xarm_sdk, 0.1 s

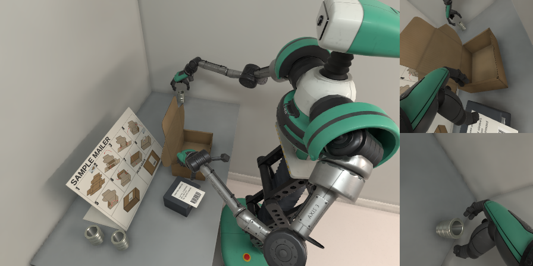R 525 -617 94, -6 -24 -97, 100 -5 -5, 68, tips 15 5 124, 24 88 125, 6 88 125, -10 40 66, -21 40 59. L 420 46 138, 12 -2 -99, -28 96 -6, 68, tips 15 -5 124, 24 -88 126, 7 -88 125, -10 -40 66, -21 -39 59. Base. Camera 370 601 878, 2 -72 -69, -100 -4 2
right.set_servo_cartesian([524.7, -617.2, 94.0, -176.9, 14.3, 88.0])
right.set_gripper_position(604)
right.move_thumb(15.0, 4.8, 124.0)
right.move_index(23.8, 87.8, 125.2)
right.move_middle(6.4, 88.2, 125.5)
right.move_ring(-9.6, 40.1, 66.4)
right.move_little(-21.1, 39.6, 59.4)
left.set_servo_cartesian([420.1, 45.8, 137.7, -176.8, 6.3, -163.1])
left.set_gripper_position(602)
left.move_thumb(15.0, -5.0, 124.2)
left.move_index(24.0, -88.0, 125.5)
left.move_middle(6.6, -88.1, 125.3)
left.move_ring(-9.8, -40.1, 66.1)
left.move_little(-21.2, -38.9, 59.5)
base.move(0.0, 0.0, 0.0)

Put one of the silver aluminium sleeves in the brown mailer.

right.set_servo_cartesian([526.1, -614.0, 83.1, -178.8, 14.8, 87.5])
right.set_gripper_position(609)
right.move_thumb(15.0, 4.7, 124.1)
right.move_index(24.0, 87.6, 125.6)
right.move_middle(6.3, 88.4, 125.5)
right.move_ring(-9.7, 40.5, 66.5)
right.move_little(-21.3, 39.6, 59.1)
left.set_servo_cartesian([420.3, 45.9, 137.5, -176.8, 6.3, -163.1])
left.set_gripper_position(600)
left.move_thumb(15.2, -5.6, 124.3)
left.move_index(23.8, -88.1, 125.6)
left.move_middle(6.6, -87.9, 125.4)
left.move_ring(-9.8, -40.6, 66.5)
left.move_little(-21.6, -39.6, 58.8)
base.move(0.0, 0.1, 0.0)
